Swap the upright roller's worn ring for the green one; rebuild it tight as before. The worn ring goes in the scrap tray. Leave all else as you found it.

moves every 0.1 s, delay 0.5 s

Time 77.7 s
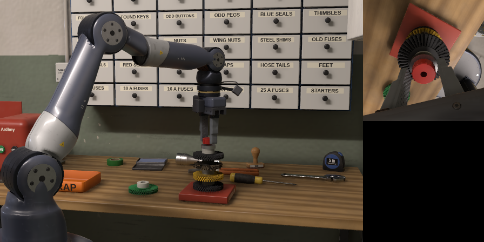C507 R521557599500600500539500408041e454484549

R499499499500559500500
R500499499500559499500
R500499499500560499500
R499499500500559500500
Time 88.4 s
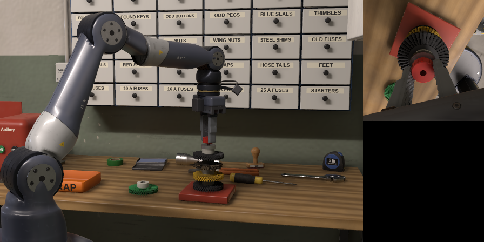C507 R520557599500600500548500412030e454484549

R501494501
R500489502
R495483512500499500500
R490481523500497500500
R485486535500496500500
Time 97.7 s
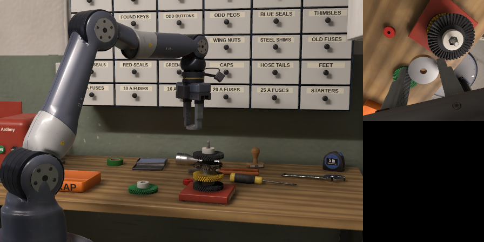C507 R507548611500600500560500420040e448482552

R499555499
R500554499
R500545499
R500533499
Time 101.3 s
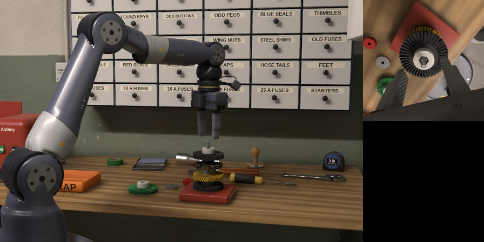C507 R521554599500600500560500420050e454483549

R500522499500490500500
R500516499
R500507499
hold
hold
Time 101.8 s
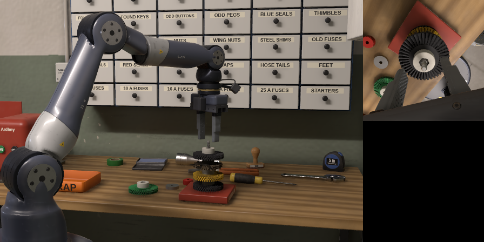C507 R520557599500600500564500423050e454484549

R499499500501500500460
R499499500501500500460
R499499499500500500460
R500499499500500500461
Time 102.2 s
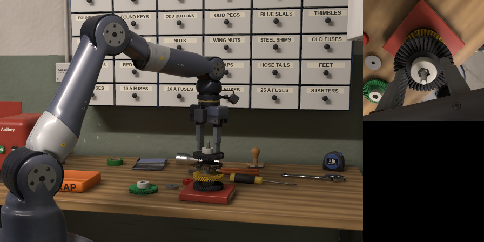C507 R521564599500600500571500430050e456485550

hold
hold
hold
hold
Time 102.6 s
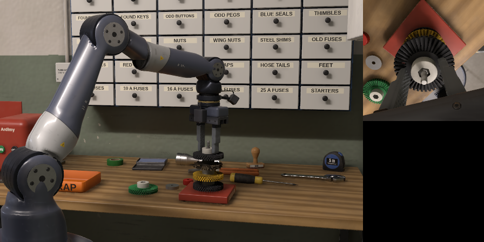C507 R520564599500600500571500430044e455484550

R499490500
R499478500
R500466500
R502460499
R513464494
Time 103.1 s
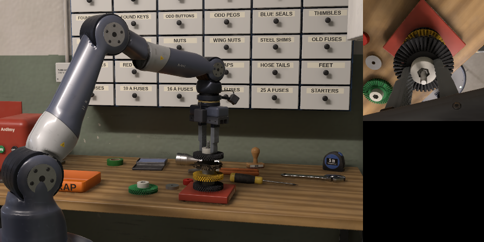C507 R521564599500600500571501430032e456484550

R526474489
R540487485
R548496482
R548510481
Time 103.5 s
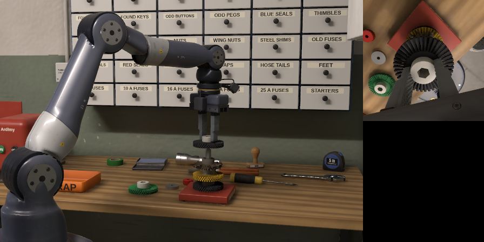C507 R521554599500600500571500430032e454483549

R543523483
R531537487
R519546492
R508552496
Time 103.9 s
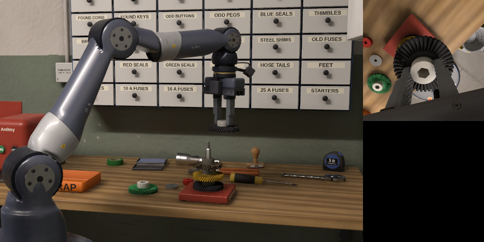C507 R534544594499600500571501429032e461487549

R502554499500500499500
R499552499
R498551499
R498544499
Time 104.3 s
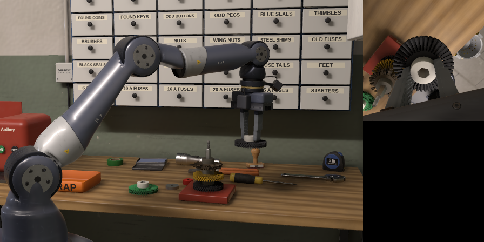C507 R549553588499600500571501429032e474497550

R499533500
R499519500
R499508500500500500518
hold
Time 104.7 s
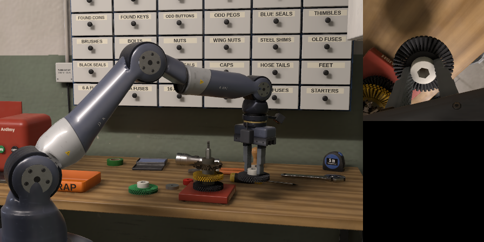C507 R552577587500600500571500430032e478501551

hold
R499499499
hold
hold
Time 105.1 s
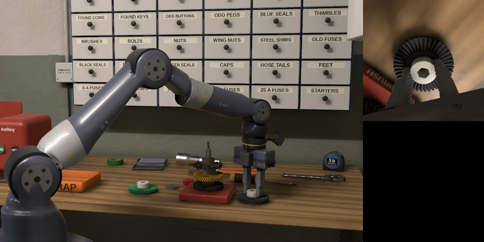C507 R552592587500600500571500430032e481504553

hold
R500490500
R500478500
R499462500
R499450500
R499443500
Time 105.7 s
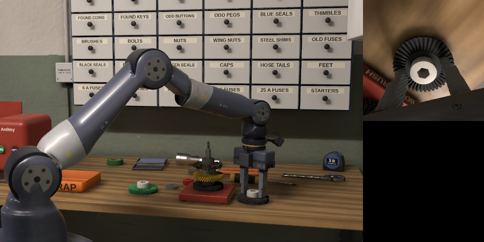C507 R552593587500600500571500430050e481505553

R497445500
R491446503
R482450506
R469462511
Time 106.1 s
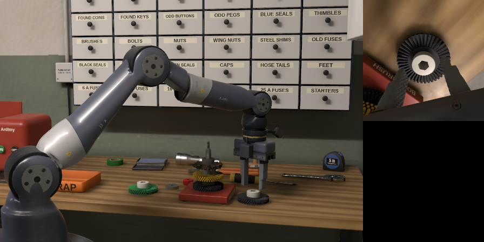C507 R552584587500600500571500430050e479502552

R458475515
R450488518
R450499517
R459509514
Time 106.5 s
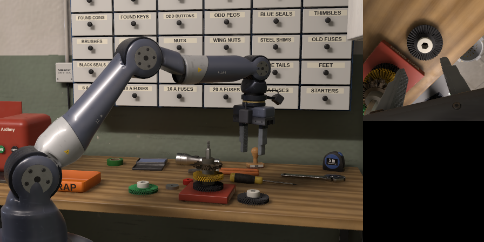C507 R551563588500600500571500429050e475497550

R473513509
R486511505
R495506501
hold
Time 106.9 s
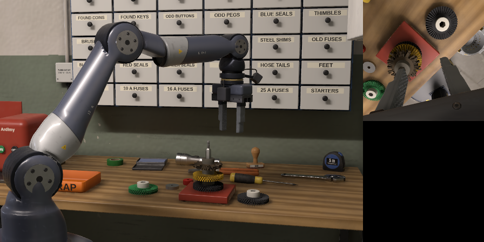C507 R534549594500600500571500430050e462488549

hold
hold
R500506499
R500514499
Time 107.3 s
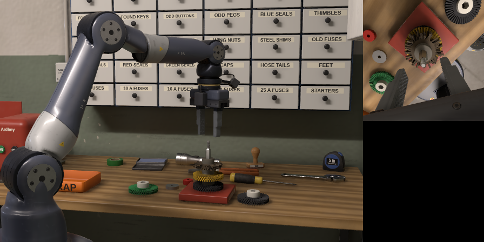C507 R521553599500600500571500430050e454483549

R500525499
R500532499
R499532499
R499524499
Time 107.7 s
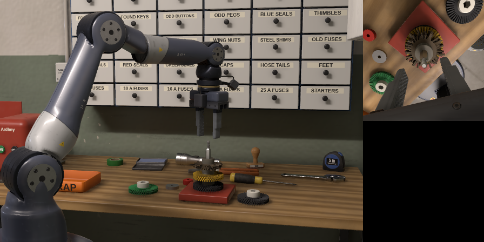C507 R520554599500600500571500430050e454483549

R499515500
R500508500
hold
hold
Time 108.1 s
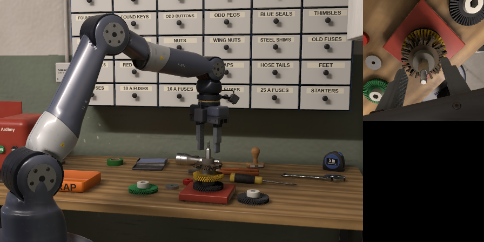C507 R521566599500600500571500430050e456484550

R499499499500500500460
R499499499500500500460
R500499499500500500460
R500499500500500500464
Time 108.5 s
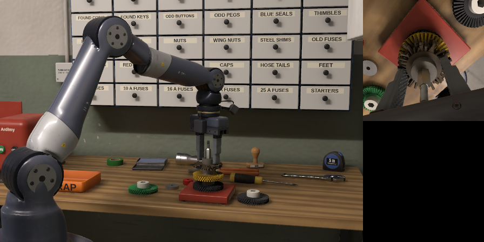C507 R521572599500600500571500430050e457486551

hold
hold
hold
hold
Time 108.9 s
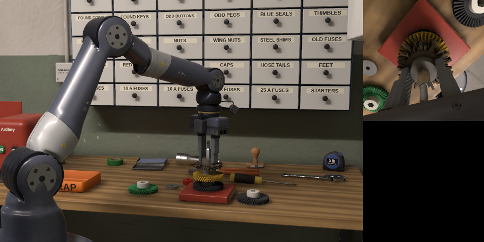C507 R521572599500600500571500430033e457486551

R499491499
R500481499
R500469500
R500461500
R500457500
R497460501
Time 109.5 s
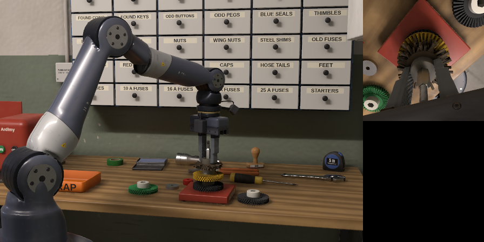C507 R521572599500600500571500430032e457486551

R485469503
R470478507
R458486511
R450491512
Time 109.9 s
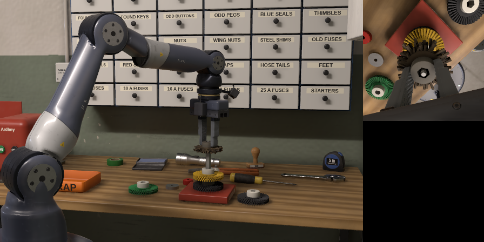C507 R521557599500600500571500430032e455484550

R448496512
R448497513
R448499513
R447499513
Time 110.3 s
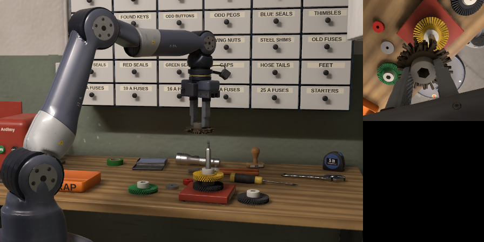C507 R512545601500600500571500429032e449481547

R448499513
R448499513
R449500513
R450500513
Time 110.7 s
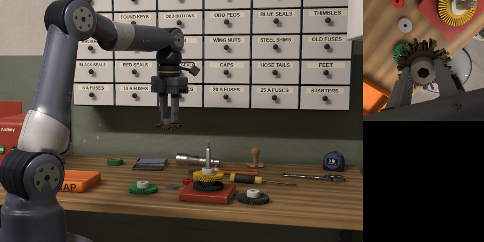C507 R489544607500600500571500430032e437476544

R449499513
R449499513
R449502513500500500500
R448506513
